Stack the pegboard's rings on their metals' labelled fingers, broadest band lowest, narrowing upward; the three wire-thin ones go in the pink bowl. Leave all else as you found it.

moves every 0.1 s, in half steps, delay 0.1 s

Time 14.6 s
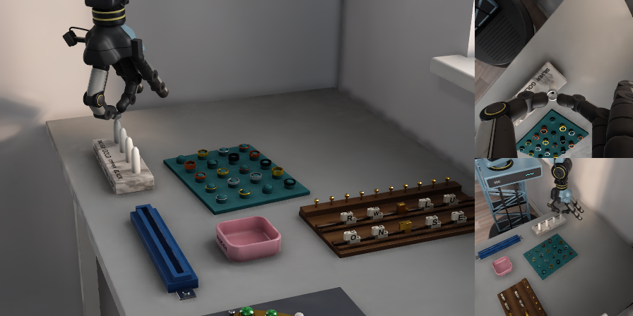C524 R445634607501600503546496589013t500478658i530618663m500515660r470618663e415461563

R500546500
R502550500
R500540500
R500524500
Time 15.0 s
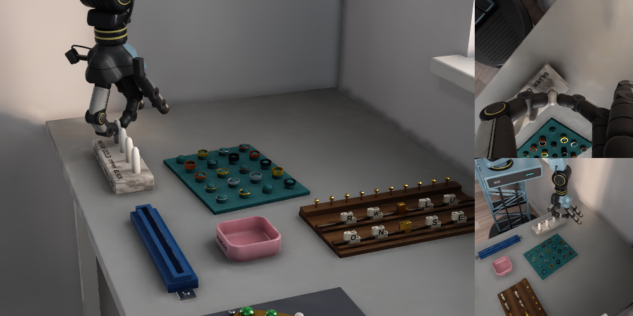C524 R445644607501600503546497589013t500478658i530618663m500515660r470618663e420466570

hold
hold
hold
Rt500501500i500502498r500502498
R500494500i500501499m500499500r500501499
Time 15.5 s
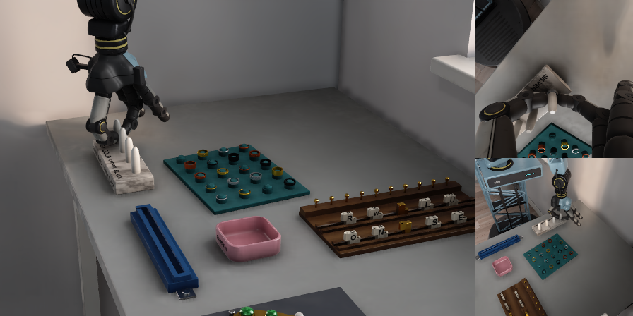C524 R445647607502600503546496589013t500478658i530618663m500515660r470618663e422468573

R500474500t500499500i500501500m500501500r500501500
R500452500
R507440494t500499500m500502500
R520444486t500498500i500501499m500502500r500501499
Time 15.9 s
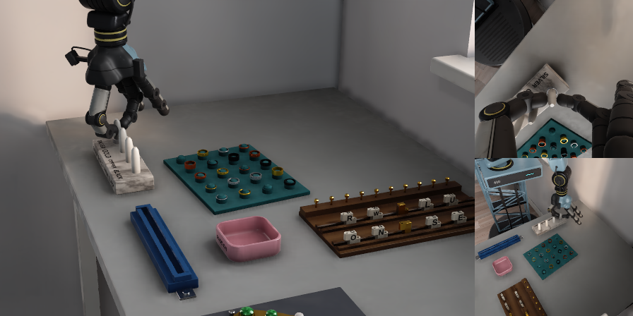C524 R445642607502600503546496589014t500477658i530617664m500515660r470617664e419465569

R541470471t500495500i500504497m500507500r500504497
R563496457t500492500i500505496m500510500r500505496
R578512450t500491501i500505496m500511500r500505496
R581516445t500495500i500504497r500504497
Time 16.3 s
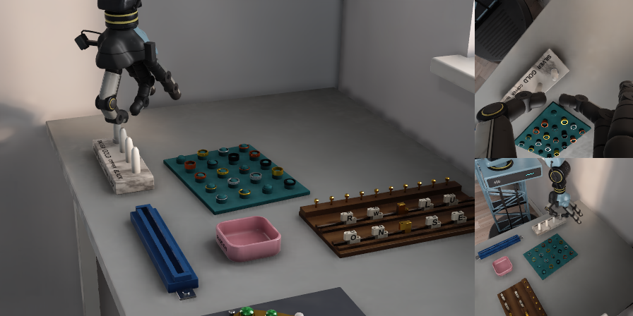C524 R454634601502600503546496589024t500474658i530621661m500521660r470621661e419462559

R581516445
R581518445
R577520448i500501498r500501498
R568524454
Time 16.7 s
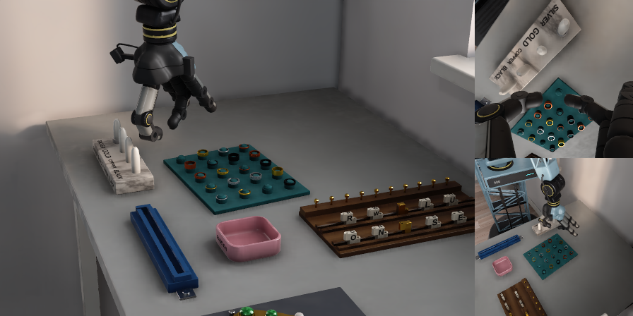C524 R471638589501600504546496589036t500469658i530623659m500528660r470623659e430466550

R545532469t500501500i500503497r500503497
R522536485
R505524497
R502508500
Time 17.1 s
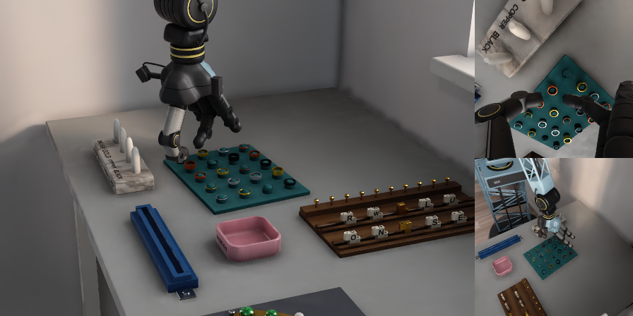C524 R481645582501600504546496589036t500469658i530621660m500528660r470621660e439473547

Ri500505496r500505496
hold
Ri500503497r500503497
hold
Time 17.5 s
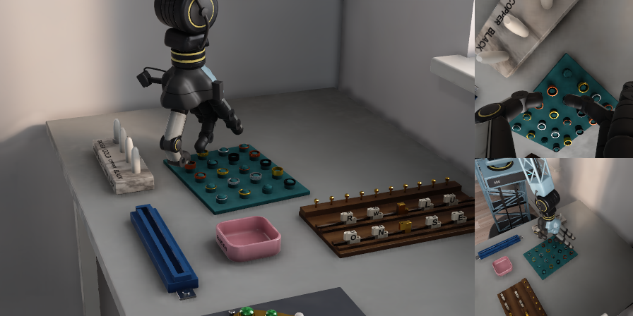C524 R482646582501600503546496589035t500469658i530624657m500528660r470624657e440473547

hold
R498510500t500503500m500496500
R498518500t500505500m500495500
R498518502m500495500
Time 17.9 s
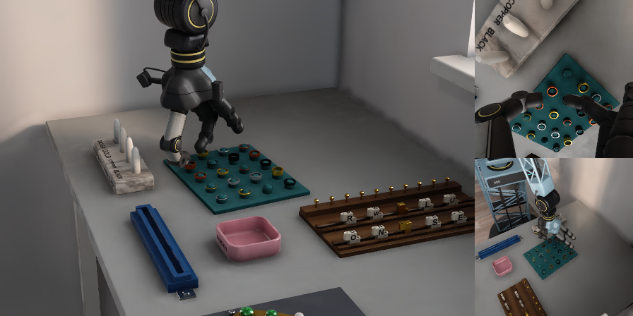C524 R482647582502600503546496589035t500470658i530625656m500528660r470625656e440474548

R500512502t500504500m500495500
Rt500503500m500495500
Rt500503500m500495500
Rt500503500m500495500
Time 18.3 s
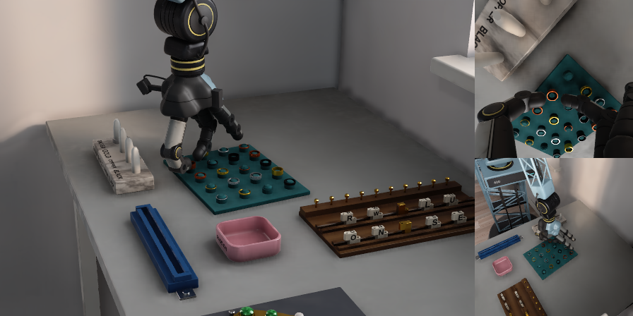C524 R482650582501600503546496589024t500474658i530625656m500522660r470625656e442475549

Rt500504500m500495500
Rt500504500m500495500
Rt500504500m500495500
Rt500499499m500495500
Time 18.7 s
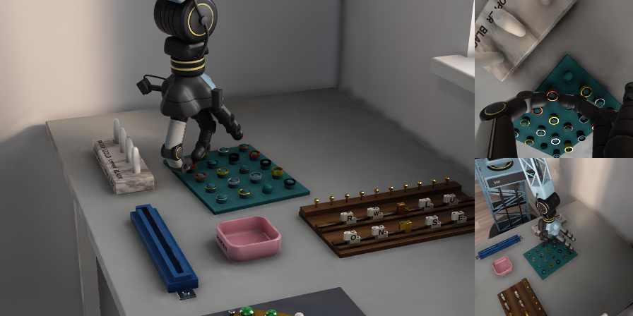C524 R482650582502600503546496589014t500478659i530625656m500515660r470625656e442475549

Rt500500499i500498502m500498499r500498502
R500500500i500496504r500496504
Ri500495505m500500499r500495505
R500498500i500496503r500496503
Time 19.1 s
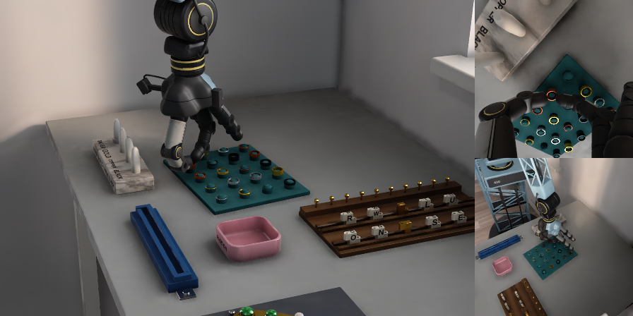C524 R482649582502600503546496589013t500477658i530623658m500514660r470623658e442475549

R500492500t500503499i500499501m500499499r500499501
R496476499i500499500m500498499r500499500
R486460501i500498501r500498501
R462452502t500502499i500498501r500498501
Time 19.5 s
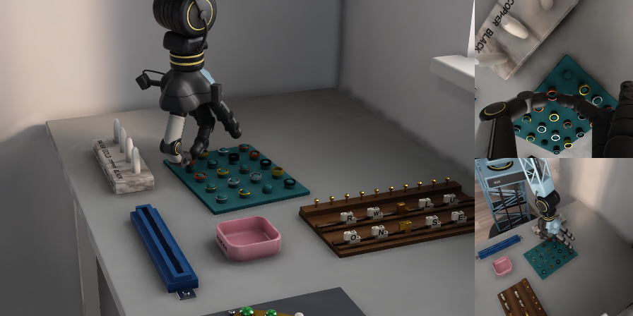C524 R481646582502600503546496589013t500478658i530620661m500515660r470620661e440474548

R437454500i500499501r500499501
R421456502
R417456502
R421460504
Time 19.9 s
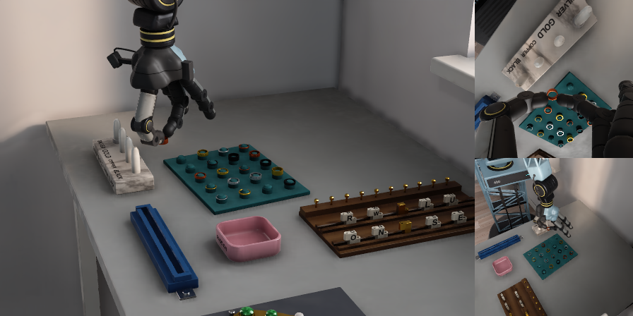C524 R467636583502600504546496589013t500478658i530619662m500515660r470619662e427464547

R431468502
R453490501
R476510501
R492514502
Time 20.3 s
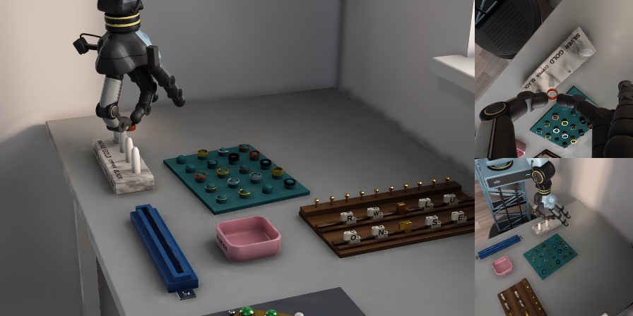C524 R454631583502600504546496589013t500478658i530618662m500515660r470618662e415457547

hold
R500502498
hold
R500500500
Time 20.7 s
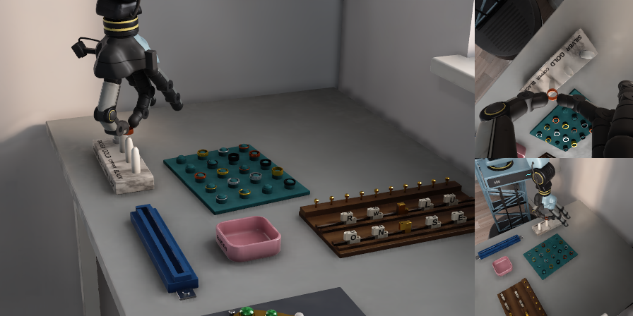C524 R454633583502600503546496589013t500478658i530618662m500515660r470618662e417458548

hold
hold
hold
R500508500
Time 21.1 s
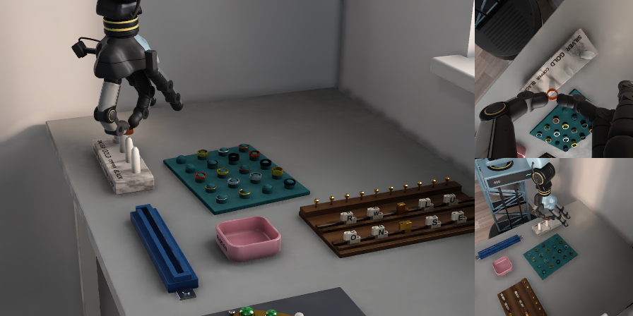C524 R454633583502600503546496589013t500478658i530618662m500515660r470618662e417458547

R502516500
R502526500
R500536500
R500548500
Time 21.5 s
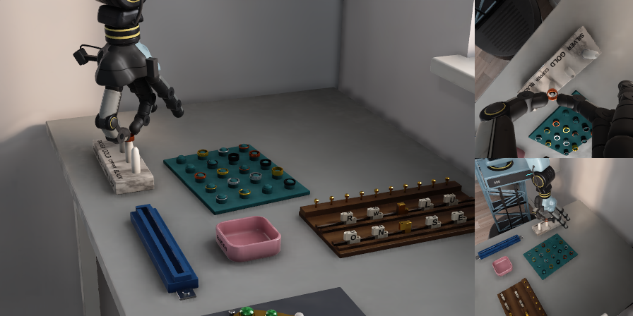C524 R454637583501600503546496589013t500478658i530618662m500515660r470618662e420460549

R500552500
R500540500
R500522500
R500508500
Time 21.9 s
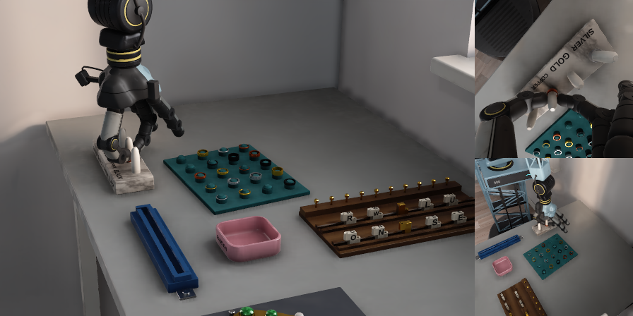C524 R454646583501600503546496589013t500478658i530618662m500515660r470618662e427466556

hold
hold
Rt500501500m500499500
R500494500t500500499m500499500
R500470500t500499500m500501500
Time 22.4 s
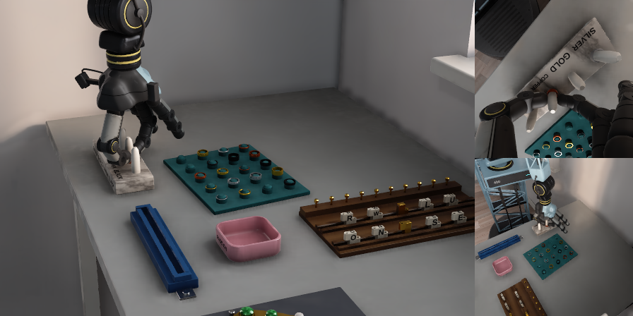C524 R454647583502600503546496589013t500478658i530618662m500515660r470618662e428467557

R500442500
R500418498t500499500m500502500
R504408499t500497500i500501499m500505500r500501499
R523428503t500494500i500504497m500508500r500504497
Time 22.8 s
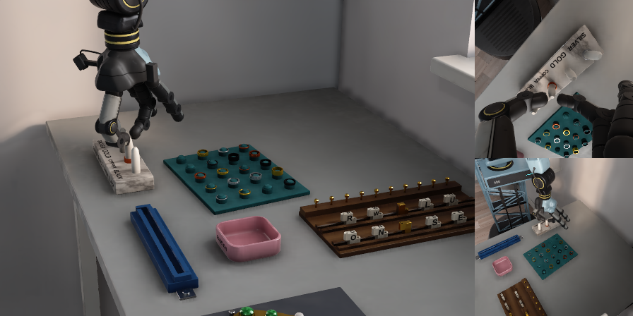C524 R454636583502600503546496589015t500477658i530618662m500516660r470618662e419460549

R547460509t500491501i500505496m500511500r500505496
R574500514i500504496m500510500r500504496
R591524516t500496500i500502498r500502498
R599536517i500503497m500503500r500503497
